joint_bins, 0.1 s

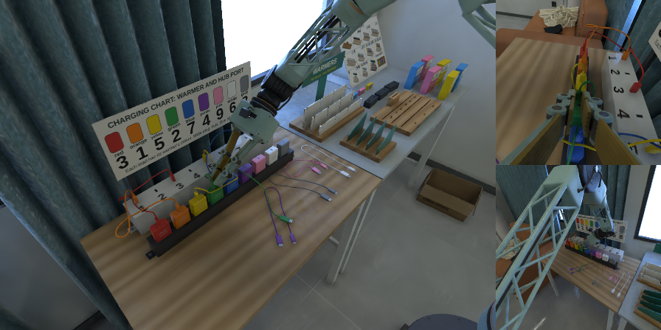R joints -6 53 90 67 56 -133, 894 352 137, 1 77 -64, 100 -1 0, 11. Torso joints 90. Camera 370 715 744, 55 -51 -66, -69 -72 -2

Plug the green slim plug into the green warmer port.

128 128 129 128 128 128 0 128
